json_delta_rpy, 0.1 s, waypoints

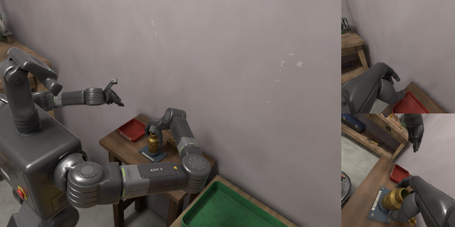R 485 -60 100, 0 -1 -100, 15 99 -1, 64, tips 15 7 125, 24 86 125, 6 86 125, -10 40 62, -21 39 56. L 500 181 177, 60 -28 -75, -42 -91 0, 16, tips 15 -25 124, 15 -68 125, 6 -44 75, -9 -40 66, -21 -39 60. Base. Camera -246 -673 1040, 63 46 -63, 64 -77 8

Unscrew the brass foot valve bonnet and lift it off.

{"right": {"position": {"x": 0.0, "y": 0.4, "z": 0.2}, "rotation": {"roll": 0.5, "pitch": -0.4, "yaw": -21.0}, "thumb": {"thumb_x": 0.4, "thumb_y": 1.2, "thumb_z": 0.0}, "index": {"index_x": -0.1, "index_y": 1.0, "index_z": 0.0}, "middle": {"middle_x": 0.0, "middle_y": 0.4, "middle_z": 0.0}, "ring": {"ring_x": 0.0, "ring_y": 0.0, "ring_z": 3.0}, "little": {"little_x": 0.0, "little_y": -0.1, "little_z": 1.4}}, "left": {"position": {"x": 0.7, "y": 0.8, "z": -0.2}, "rotation": {"roll": -0.4, "pitch": 0.3, "yaw": -0.3}, "grip": 0.17, "thumb": {"thumb_x": 0.1, "thumb_y": 0.2, "thumb_z": 0.0}, "index": {"index_x": 0.5, "index_y": -0.9, "index_z": -0.3}, "middle": {"middle_x": -0.1, "middle_y": -0.1, "middle_z": -0.4}, "little": {"little_x": 0.5, "little_y": 0.1, "little_z": -0.5}}, "base": {"forward": 0.3, "left": -0.6, "turn_left": 0.0}}
